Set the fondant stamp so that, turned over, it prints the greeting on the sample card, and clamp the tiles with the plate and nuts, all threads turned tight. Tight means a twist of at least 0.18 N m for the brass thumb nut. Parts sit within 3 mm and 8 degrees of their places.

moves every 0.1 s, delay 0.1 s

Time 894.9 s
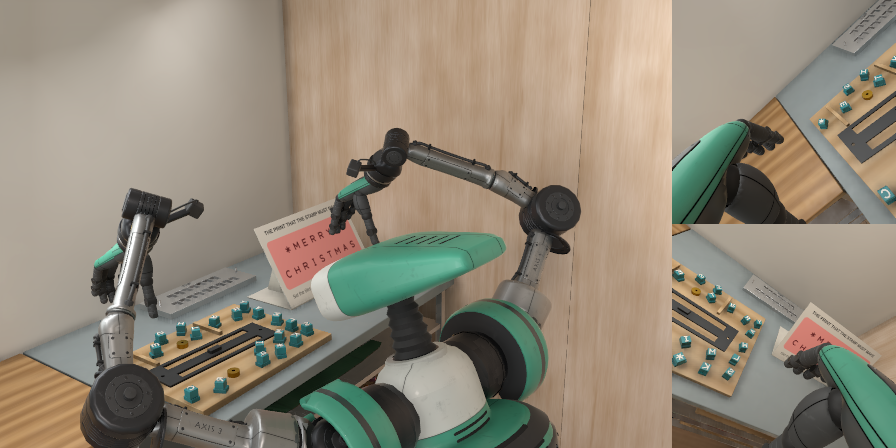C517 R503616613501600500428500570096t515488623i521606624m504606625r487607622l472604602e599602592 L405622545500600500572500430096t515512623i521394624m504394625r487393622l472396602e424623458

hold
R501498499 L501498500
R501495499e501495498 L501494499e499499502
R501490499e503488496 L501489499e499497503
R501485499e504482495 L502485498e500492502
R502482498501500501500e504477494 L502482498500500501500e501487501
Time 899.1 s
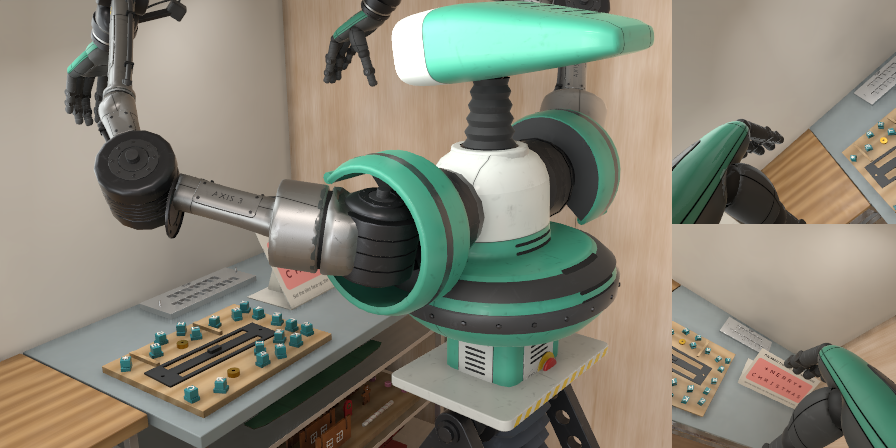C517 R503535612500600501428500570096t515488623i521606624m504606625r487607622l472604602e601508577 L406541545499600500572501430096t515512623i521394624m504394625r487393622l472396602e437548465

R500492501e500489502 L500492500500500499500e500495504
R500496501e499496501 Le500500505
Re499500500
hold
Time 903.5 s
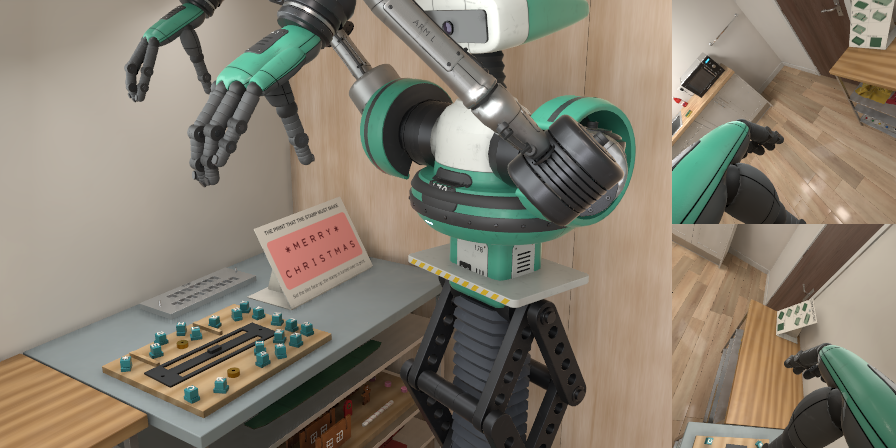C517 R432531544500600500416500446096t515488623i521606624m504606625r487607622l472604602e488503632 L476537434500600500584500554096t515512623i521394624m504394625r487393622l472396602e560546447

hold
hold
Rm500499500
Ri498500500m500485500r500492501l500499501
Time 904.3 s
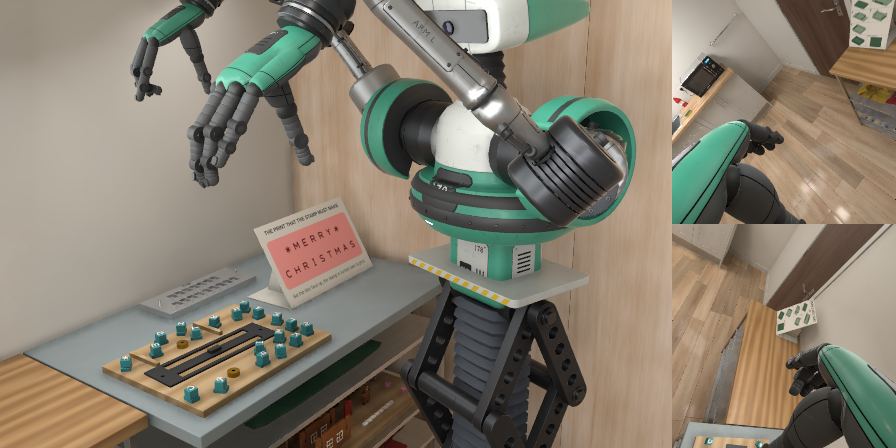C517 R432531543500600500416500446080t515488623i517606624m504560609r487564615l474578609e488503632 L476537433500600500584500554096t515512623i521394624m504394625r487393622l472396602e560546447

Rl502488465
Rm501499495l500501484
Rr500500498
R500508504501498499500t500505501i500495501l500501497e494507506
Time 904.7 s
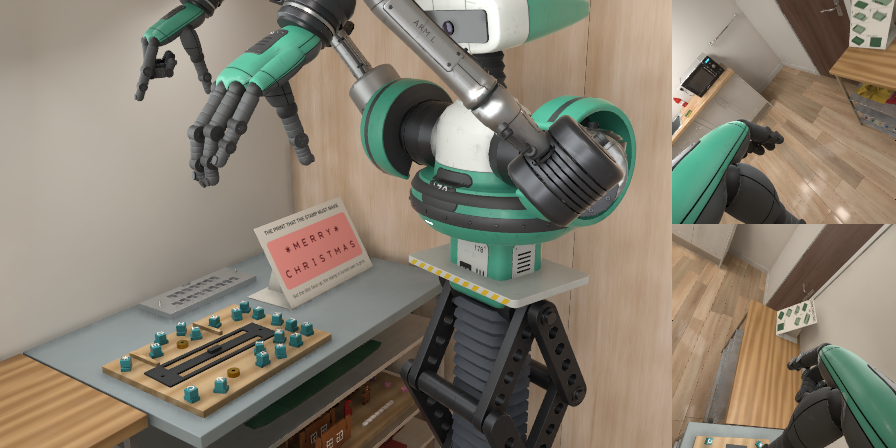C517 R432531544500600500416500446072t515488623i515605624m506544575r490540567l479538563e488503632 L476537434500600500584500554096t515512623i521394624m504394625r487393622l472396602e560546447

R499522513502493497500t500511502i500489502e485520516
R497536522504489495500t500512501i500488501e482528523
R495545529505486494500t500512500i500487500
R495550531506485494500t500510500i500489500
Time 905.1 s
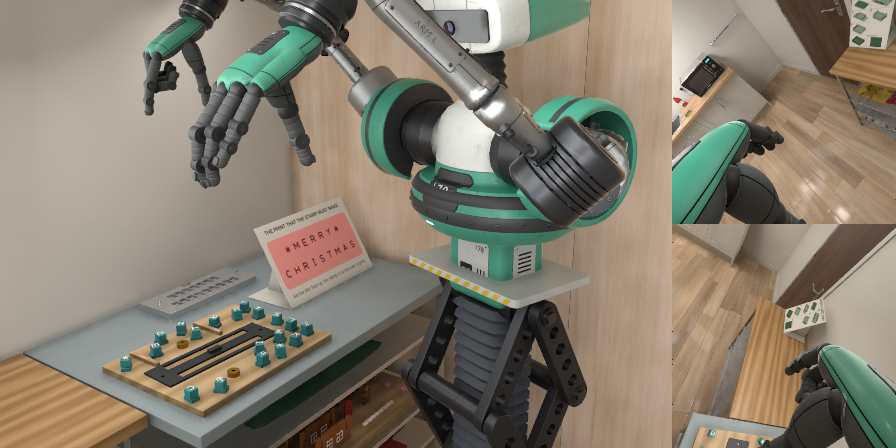C517 R432539548503600503421505439056t515498625i515595626m507544575r490540566l478539560e484510637 L476537433499600500584500554096t515512623i521394624m504394625r487393622l472396602e560546447

R496551530506484494500t500511500i500488500
R497551529507484494500t500512500i500488500
R498551529507484494500t500510500i500488500
R498551529507485495500t500509500i500489500
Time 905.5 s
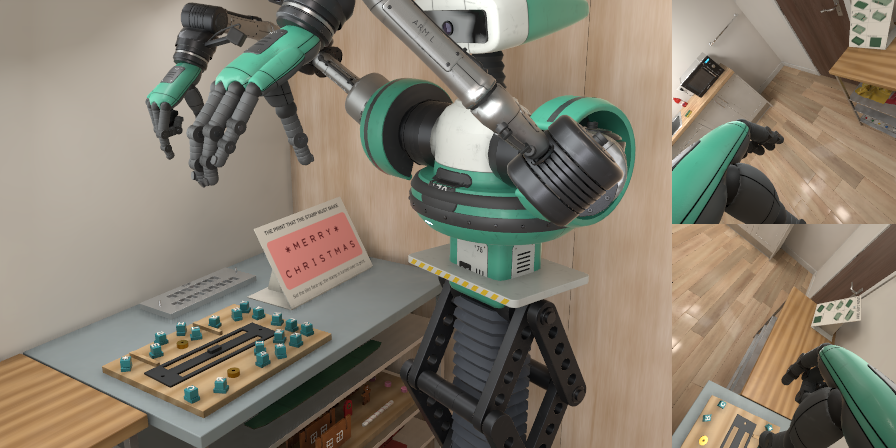C517 R431559561510599513437516424035t515512625i515579626m507544575r490540566l478539560e480522647 L476537434500600500584500554096t515512623i521394624m504394625r487393622l472396602e560546447

R497551529507485496500t500509500i500495500
R496551530508485496500t500502500
R497550530508484496500t500506499i500490498m500500498r500500499l501500499
R498550530508484497500t500501500i500498500m500500499
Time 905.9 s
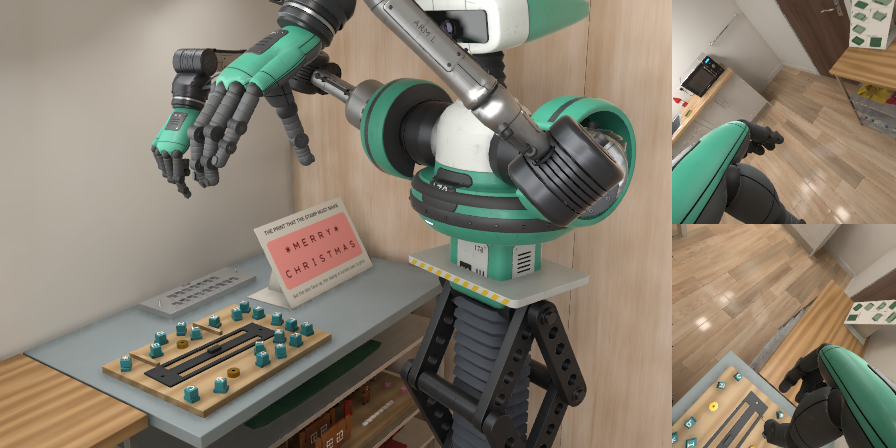C517 R430579573513596524455528415020t515522625i516570626m507544575r490540566l478539560e478534653 L476537433500600500584500554096t515512623i521394624m504394625r487393622l472396602e560546447

R498551529508484498500t500504499i500497499
R498551529509485498500t501512497i501491497m500500498r500500498l500500498
R498551529509485498500t500502500i500499500m500500501r500500501l500500501
R498551529509485499500t500505499i500496499m500500499r500500499l500500499
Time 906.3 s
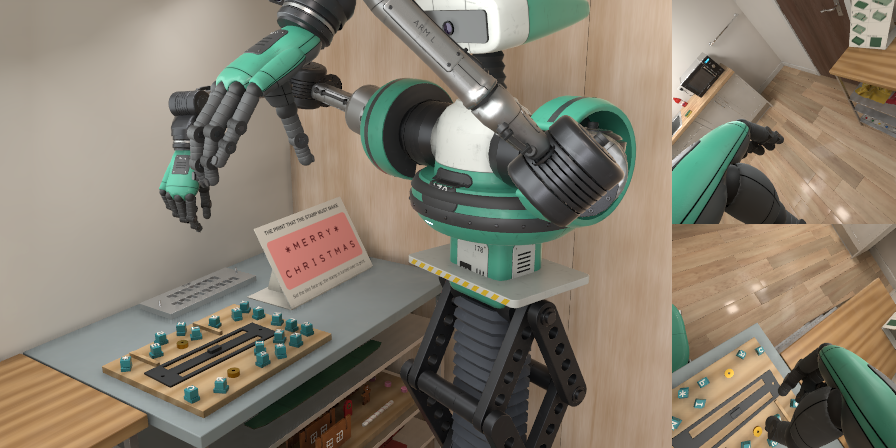C517 R430600585510592538476539411011t516527623i516563624m507544573r490540565l479539559e478542656 L476537433500600500584500554096t515512623i521394624m504394625r487393622l472396602e560546447

R498551530509484500500t499495502i499508502m499500502r500500501l500500501
R499548528508485500500
R499543525507487500500
R499536521506489500500t500499500
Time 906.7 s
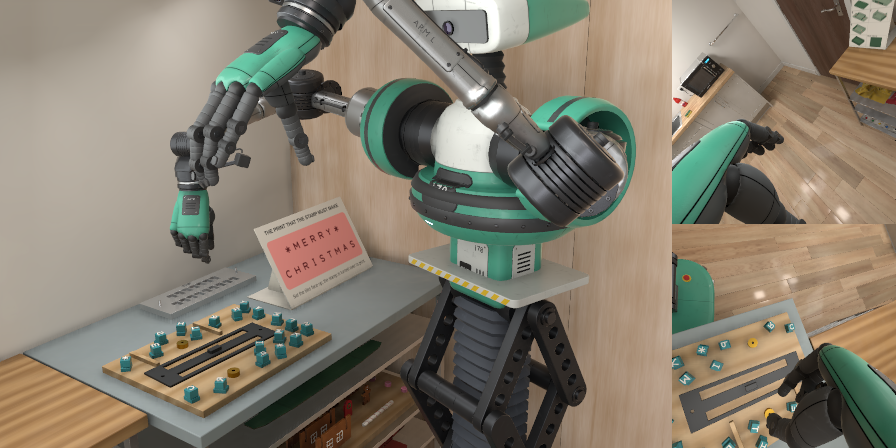C517 R429620598503587550496550413013t515527624i515566625m506544574r490540565l479539559e477548658 L476537433500600500584500554096t515512623i521394624m504394625r487393622l472396602e560546447

R499530517505491501500
R500520512504493501500
R500509506
hold
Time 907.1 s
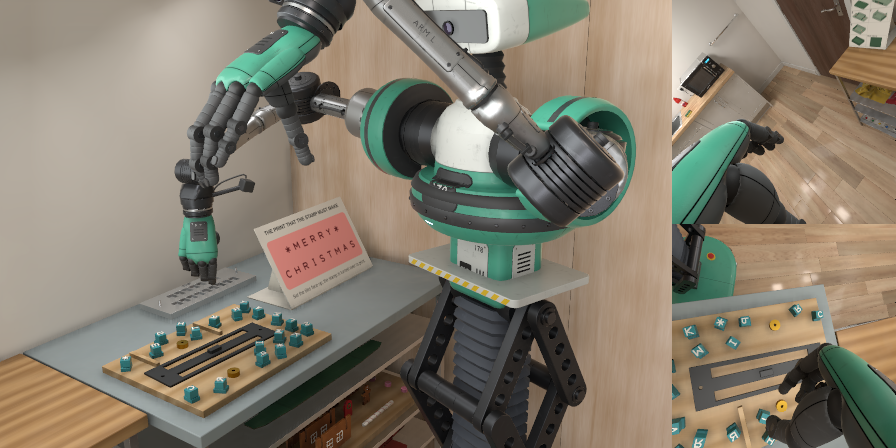C517 R429632605496583556507556418015t515526624i515568625m506544575r490540566l479539559e477549657 L476537433500600500584500554096t515512623i521394624m504394625r487393622l472396602e560546447

hold
hold
hold
R500487500
R501474500
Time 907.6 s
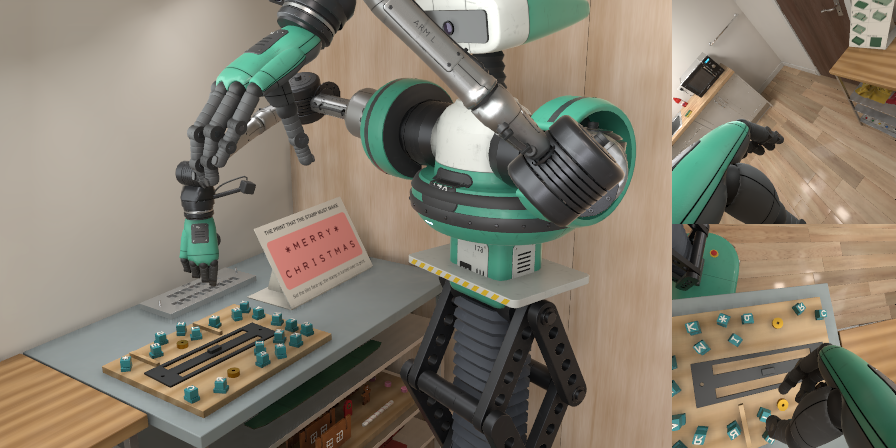C517 R429633605495582556508557418015t515526624i515568625m506544575r490540566l479539559e477550657 L476537433500600500584500554096t515512623i521394624m504394625r487393622l472396602e560546447

R501466499
R501467500
R500470500
R500475500
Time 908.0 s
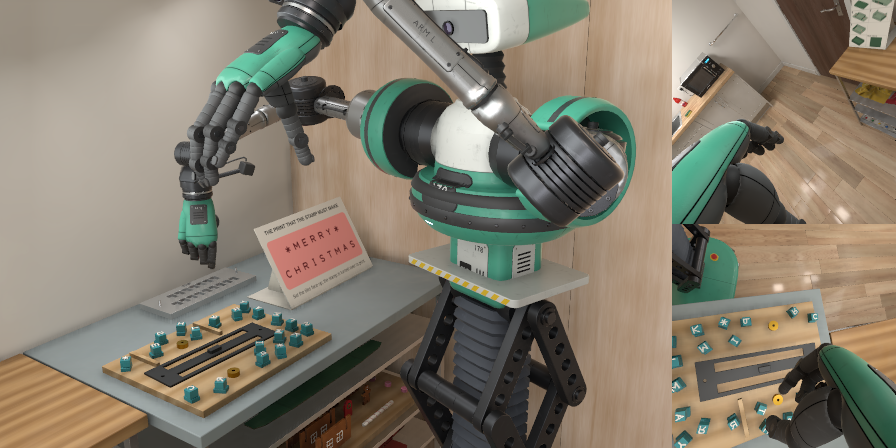C517 R429621605494583556507556418015t515526624i515568625m506544575r490540566l479539559e479551660 L476537434500600500584500554096t515512623i521394624m504394625r487393622l472396602e560546447

R500485500
hold
hold
hold
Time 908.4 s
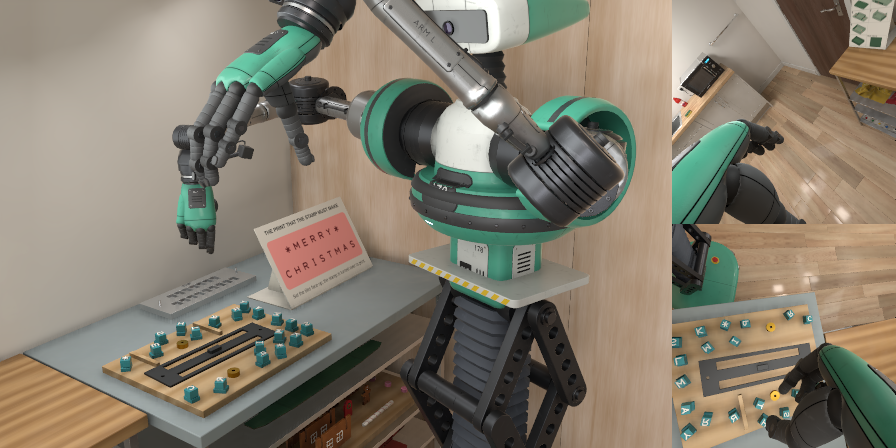C517 R429615605495583556507556418015t515526624i515568625m506544575r490540566l479539559e480551661 L476537433500600500584500554096t515512623i521394624m504394625r487393622l472396602e560546447

R490506507500507500500e499503500
R478512515500513500500e496499496
R468519522500519500500
R464521524500521500500
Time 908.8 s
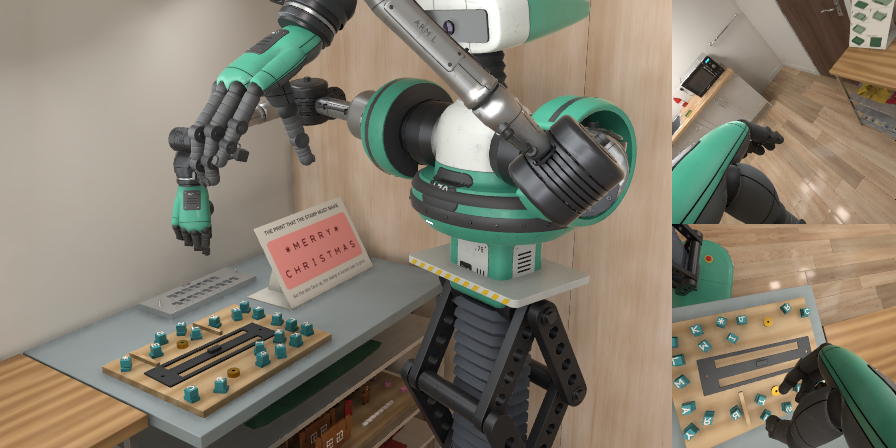C517 R425617608500583556500556417015t515526624i515568625m506544575r490540566l479539559e479551660 L476537433499600500584501554096t515512623i521394624m504394625r487393622l472396602e560546447

R463522526500522500500
R464521525500521501500
R467519522500519501500
R472516519500516501500
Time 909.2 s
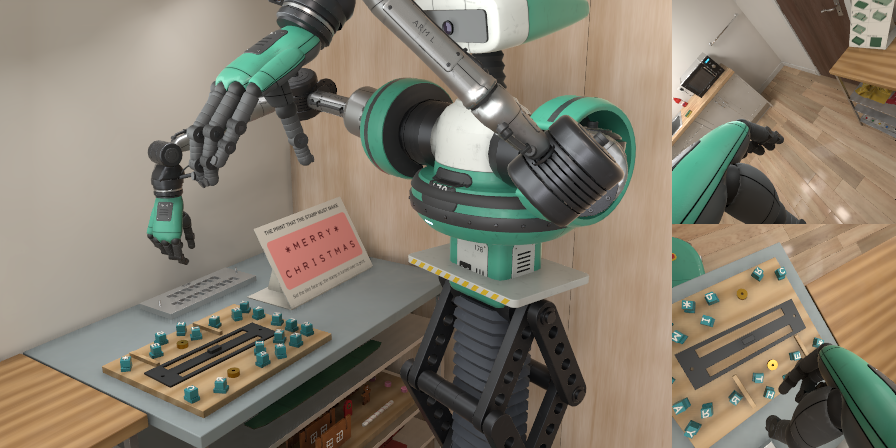C517 R412626618517582554477557421015t515526624i515568625m506544575r490540566l479539559e474547654 L476537433500600500584500554096t515512623i521394624m504394625r487393622l472396602e560546447

R477513516500513501500
R482511513500511501500
R489506508
R496502503
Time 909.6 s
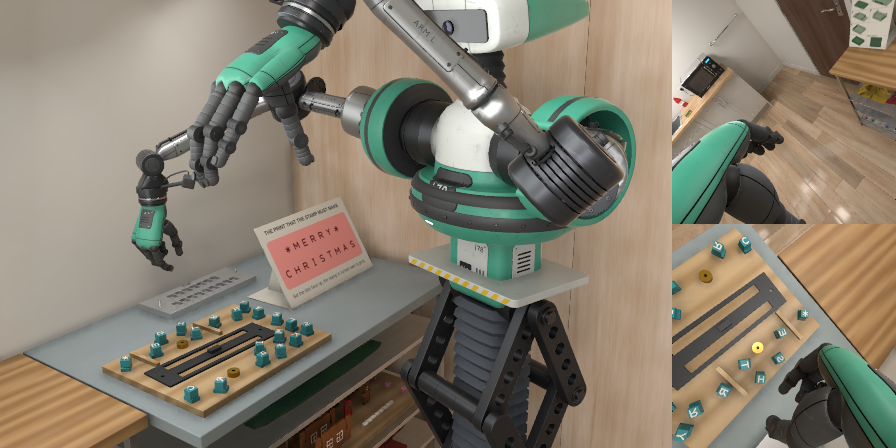C517 R403632625527582550462557427015t515526624i515568625m506544575r490540566l479539559e469547647 L476537433500600500584500554096t515512623i521394624m504394625r487393622l472396602e560546447

R500500500500500501500
hold
hold
R500499501
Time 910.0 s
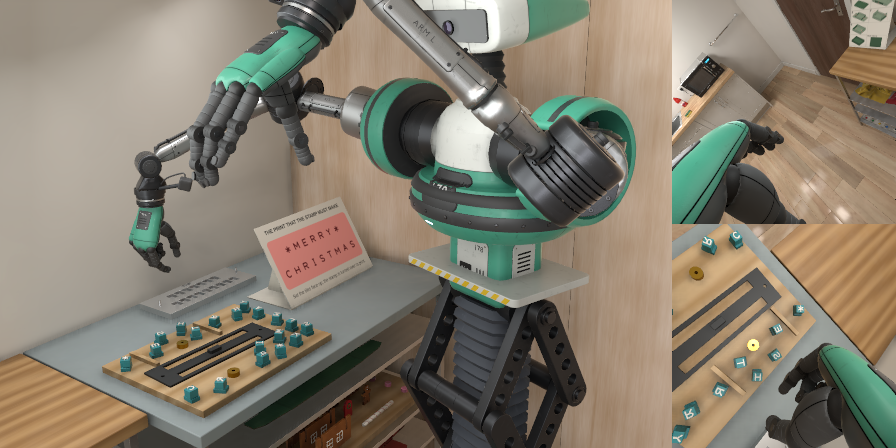C517 R402632626527583549460556428015t515526624i515568625m506544575r490540566l479539559e468547647 L476537433500600500584500554096t515512623i521394624m504394625r487393622l472396602e560546447

R501500504500503500500
R503500510501508501500
R506501517502514502500
R508501521503519504500e514509522
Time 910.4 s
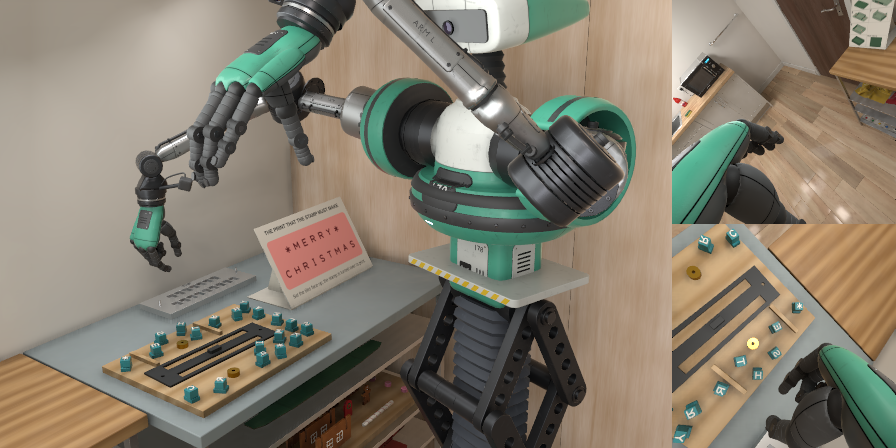C517 R402632627529582548456557430015t515526624i515568625m506544575r490540566l479539559e469547648 L476537433500600500584500554096t515512623i521394624m504394625r487393622l472396602e560546447

R510505521503523505500e518515526
R511508517502526507500e520519527
R510511510500528508500e521523525
R508513500498529509500
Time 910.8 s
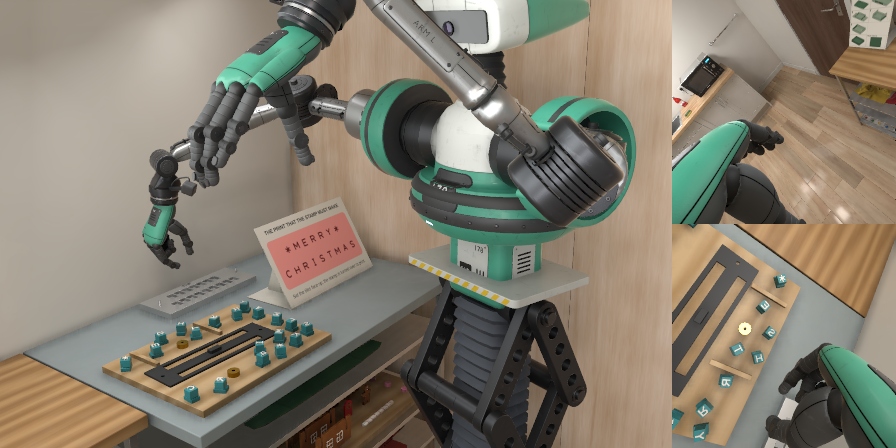C517 R406634635537583541434555449015t515526624i515568625m506544575r490540566l479539559e476552657 L476537434500600500584500554096t515512623i521394624m504394625r487393622l472396602e560546447

R506515490497529510500
R502512480495527512500e518537512
R499509473492525512500e515539508
R497505467491522512500e511536503
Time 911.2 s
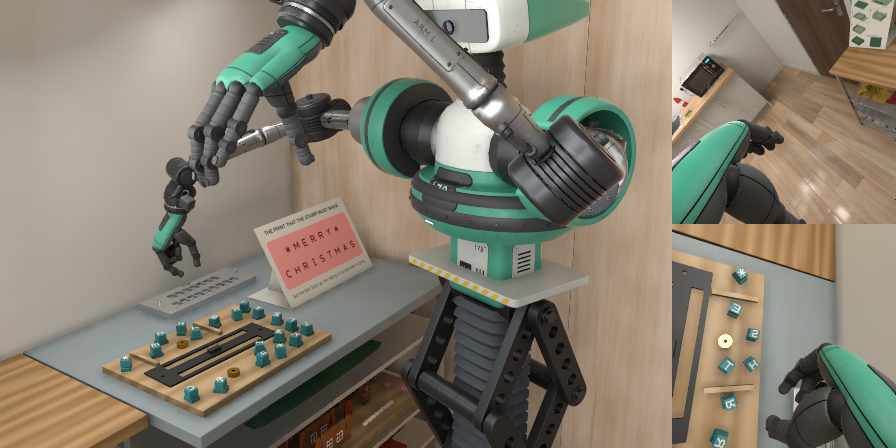C517 R408639632537590523412542478015t515526624i515568625m506544575r490540566l479539559e484564664 L476537433500600500584500554096t515512623i521394624m504394625r487393622l472396602e560546447

R496502469492518510500e507528499
R496499472492513509500e504523497
R496498479494509506500e503516497
R498499489497505503500
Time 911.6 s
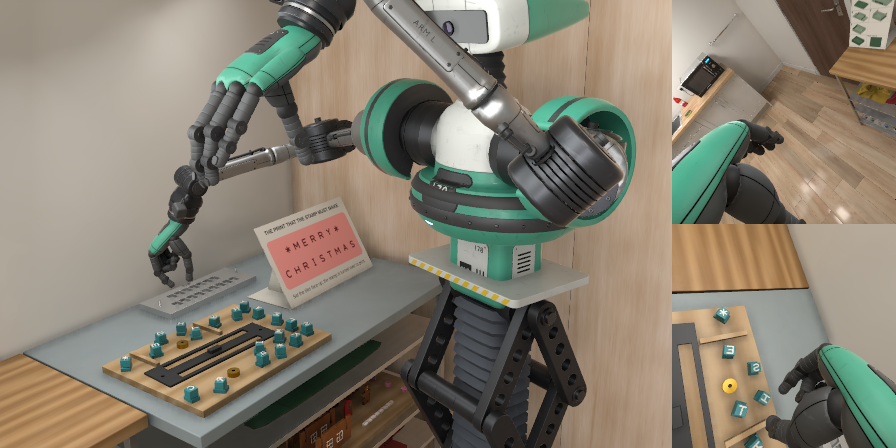C517 R406641619527596503404527498015t515526624i515568625m506544575r490540566l479539559e487576664 L476537433500600500584500554096t515512623i521394624m504394625r487393622l472396602e560546447

hold
hold
hold
R504501492500502501500
R508503482500506502500
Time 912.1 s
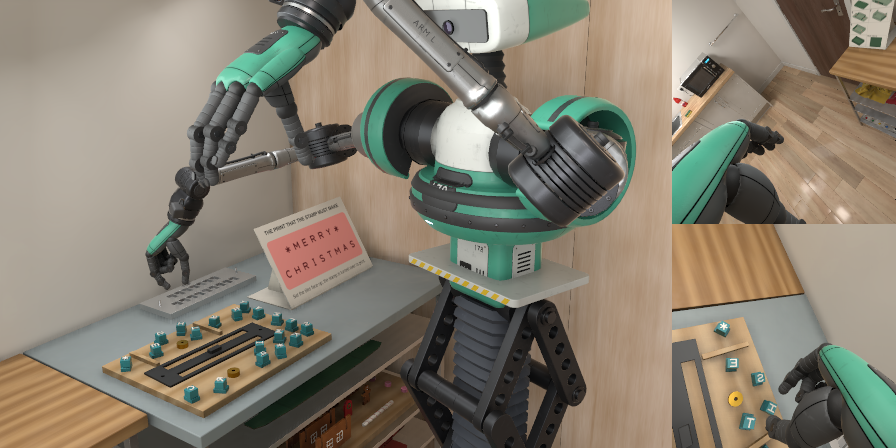C517 R405640616524597500403524502015t515526624i515568625m506544575r490540566l479539559e488578664 L476537433500600500584500554096t515512623i521394624m504394625r487393622l472396602e560546447

R512508469500510502500
R515511461500513503500
R518514454500515504500
R520515451501516504500
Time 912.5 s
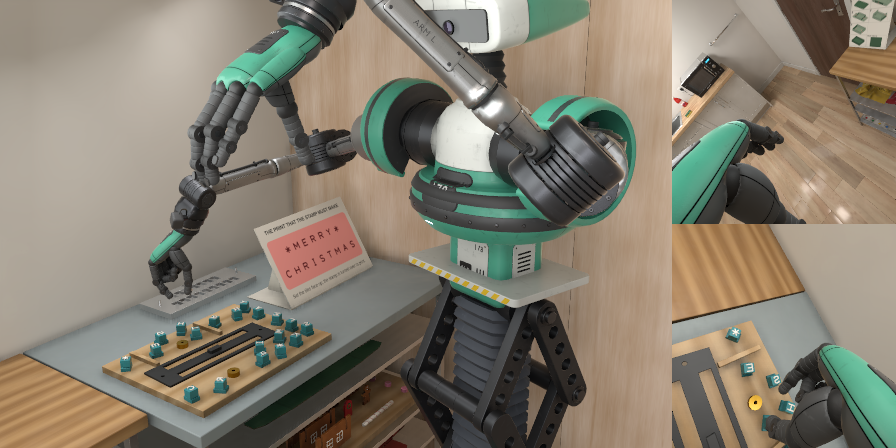C517 R409643605521598497403521514015t515526624i515568625m506544575r490540566l479539559e486583661 L476537434500600500584500554096t515512623i521394624m504394625r487393622l472396602e560546447

R520515449501516504500
R520515449501517504500
R520515449501517504500
R520516449502516504500
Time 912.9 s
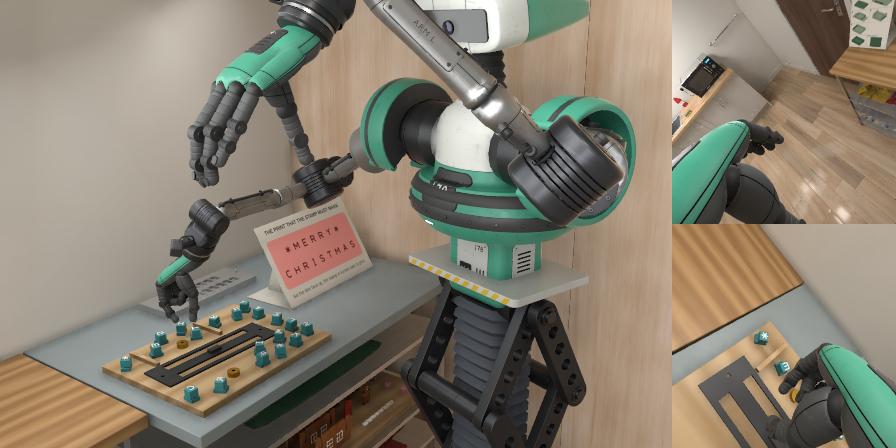C517 R416649585514599494408515536015t515526624i515568625m506544575r490540566l479539559e483599648 L476537434500600500584500554096t515512623i521394624m504394625r487393622l472396602e560546447

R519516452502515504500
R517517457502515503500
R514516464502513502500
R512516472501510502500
